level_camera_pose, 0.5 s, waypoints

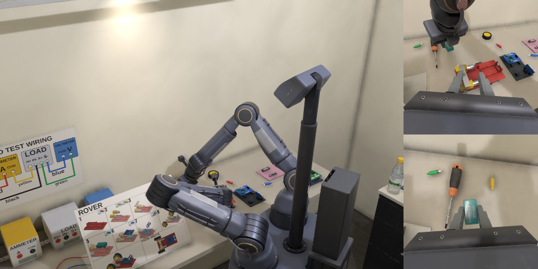R -112 1156 1616, -37 87 33, 66 0 75, 29. L 30 1090 1461, -18 58 80, 98 1 21, 34. Base. Camera 1232, -1 47 88, 100 1 0
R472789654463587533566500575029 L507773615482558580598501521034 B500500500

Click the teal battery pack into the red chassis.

R475779656453587517533500594000 L507773615481558580597502522034
